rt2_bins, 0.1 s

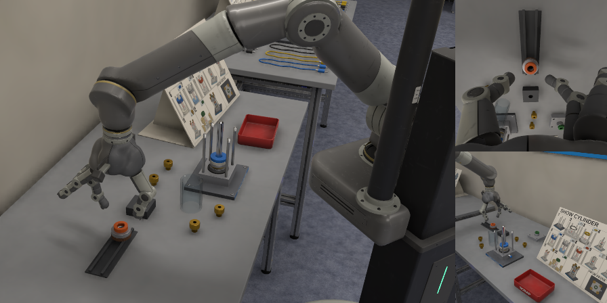R 272 598 99, 3 1 -100, 75 66 3, 61, tips 0 -45 176, 30 125 157, 0 39 178, -30 124 157. Base. Camera -653 909 824, 72 -46 -51, -51 -86 6

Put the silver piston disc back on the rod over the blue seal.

0 128 128 123 129 128 130 155 128 130 128 128 128 128 128 129 128 128 129 128 128 128 128
